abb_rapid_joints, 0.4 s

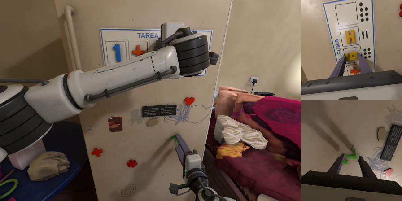R joints 47 38 -76 98 -42 -52 8, 664 -143 784, 99 12 0, 0 6 100, 58. L joints 105 -3 -76 74 12 -88 -16, 668 -46 1184, 99 12 0, 0 0 -100, 46. Torso joints 193. Base. Head -2 22. Camera 163 -2 1200, 93 -2 -37, -3 -100 0
T_ROB_R: MoveAbsJ [46.6,37.9,-75.9,97.7,-42.2,-51.9,8.4], vmax, fine, tool0;
T_ROB_R: g_MoveTo 58.3;
T_ROB_L: MoveAbsJ [104.6,-3.4,-76.2,74.1,11.8,-88.0,-16.0], vmax, fine, tool0;
T_ROB_L: g_MoveTo 46.0;
Set_torso [192.7];
Set_base [0.0,0.0,0.0];
Set_head [-1.5,21.9];

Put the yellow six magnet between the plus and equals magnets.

T_ROB_L: MoveAbsJ [104.5,-3.4,-76.2,74.1,11.6,-87.7,-16.0], vmax, fine, tool0;
T_ROB_L: g_MoveTo 61.0;
Set_base [-0.1,0.0,0.0];
